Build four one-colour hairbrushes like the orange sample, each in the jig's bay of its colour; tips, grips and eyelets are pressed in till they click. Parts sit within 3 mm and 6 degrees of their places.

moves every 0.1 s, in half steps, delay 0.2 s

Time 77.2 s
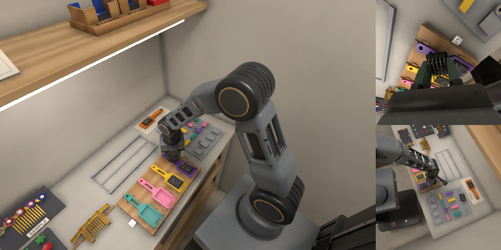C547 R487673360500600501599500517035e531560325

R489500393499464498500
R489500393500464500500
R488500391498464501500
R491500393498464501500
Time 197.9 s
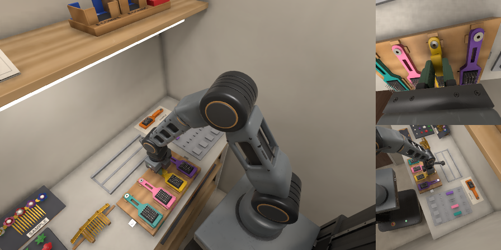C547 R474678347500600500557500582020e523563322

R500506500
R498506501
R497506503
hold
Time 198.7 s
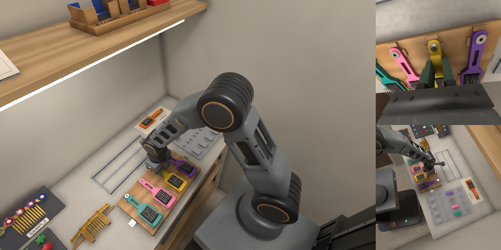C547 R474681347500600500557500582020e521564323

R500502500
R500506500500498500510
R500506500500498500509
hold
hold
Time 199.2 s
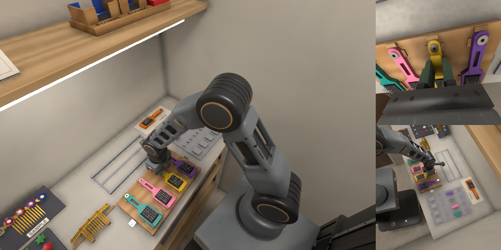C547 R474681347500600500556500583020e520565323

R500498500
R500490500
R500484500
R500488500
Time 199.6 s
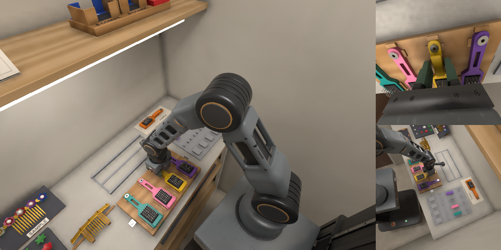C547 R474681347500600500556500583029e520565323

hold
R500500500
R500500500500502500480
hold
hold
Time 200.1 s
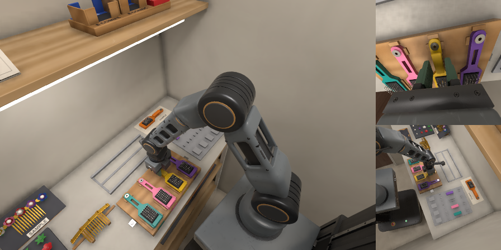C547 R474679347500600500556500583029e522564322

hold
hold
hold
hold
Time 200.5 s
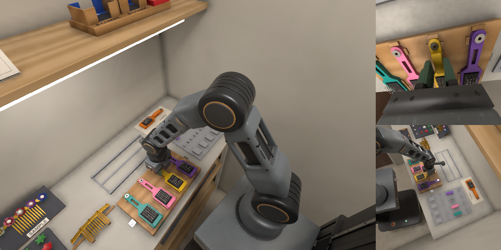C547 R474679347500600500557500582019e522564322

hold
hold
R500504500
R500510500
R500518500
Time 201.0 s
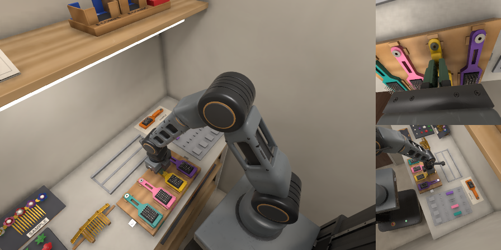C547 R474679347500600500557500582007e522564322

R500520500
R500526500
R500528500
R500530500
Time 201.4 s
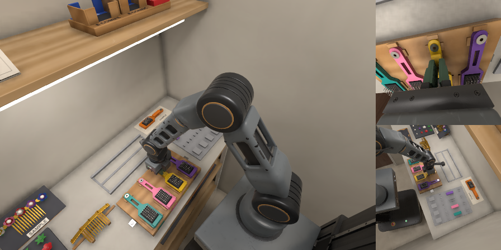C547 R474681347500600500557500582007e521564323

hold
hold
R500520500
R500506500
R501480502
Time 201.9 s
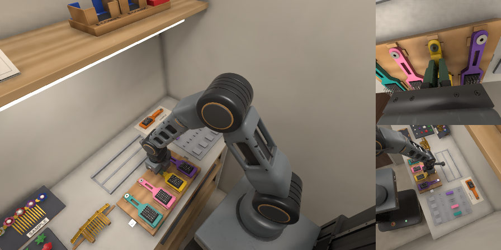C547 R474681347500600500557500582007e520565323

R505458507500500500524
R511458524
R516478545
R523492570501502502500
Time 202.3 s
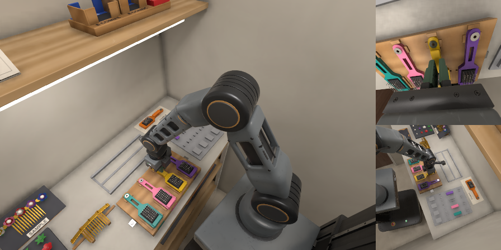C547 R475675348500600500557500582007e523563322

R532496588
R538500599500502500500
R539502603501502497500
R539502603502504499500
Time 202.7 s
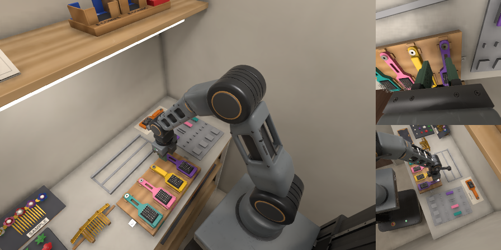C547 R480673364499600500558501582031e527562327

R539500601
R537500602502502499500
R537500602
R537500602500504500500
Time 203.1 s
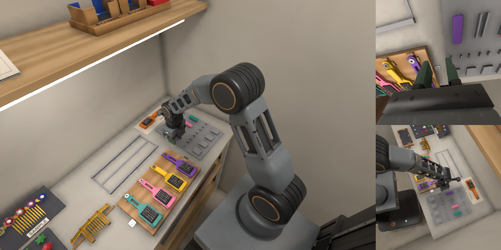C547 R489673386500600500559500581031e530566337

R539500601500504500500
R537500597
R534502590502502499500
R526508571
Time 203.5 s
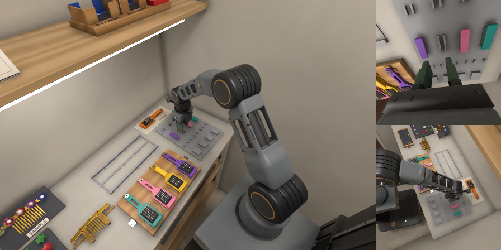C547 R497673408500600499561501579031e532573348

R517518547
R508532523
R503542508
R501534502
